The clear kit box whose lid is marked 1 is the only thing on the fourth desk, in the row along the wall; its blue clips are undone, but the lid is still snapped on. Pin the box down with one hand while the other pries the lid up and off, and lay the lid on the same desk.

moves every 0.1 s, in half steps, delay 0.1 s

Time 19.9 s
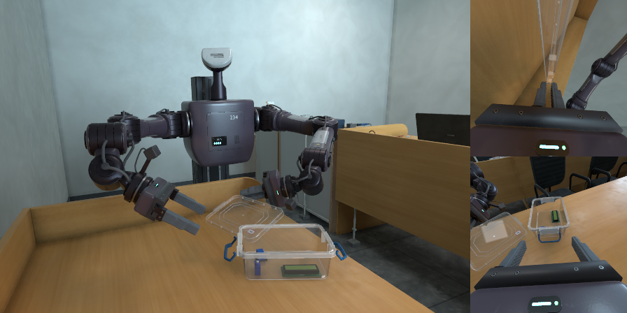C513 R478570403586550498498500400093e412529484 L501584480406524522471406481009e584541544

hold
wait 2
R503498504
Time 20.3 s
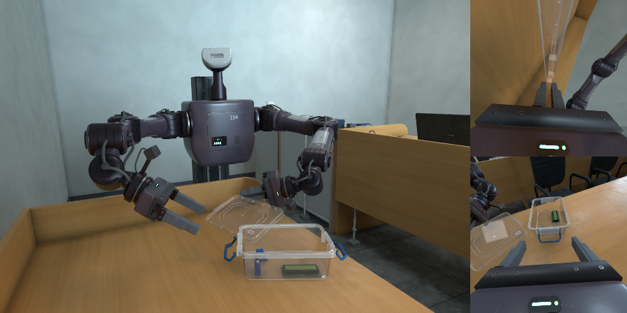C513 R478570403586550498498500400093e412529484 L501584480406524522471406481009e584541544

hold
R503498506
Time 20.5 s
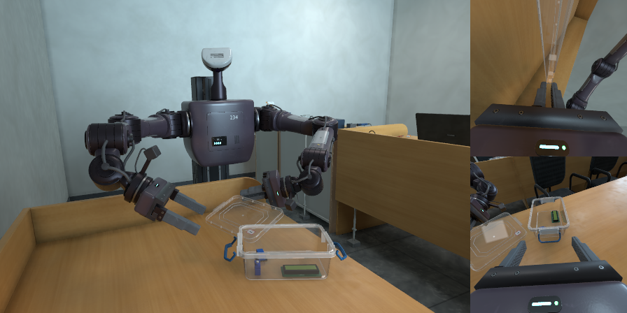C513 R478570403587550498498499400093e413529484 L501584480406524522471406481009e584541544

hold
hold
L501500504500500500510
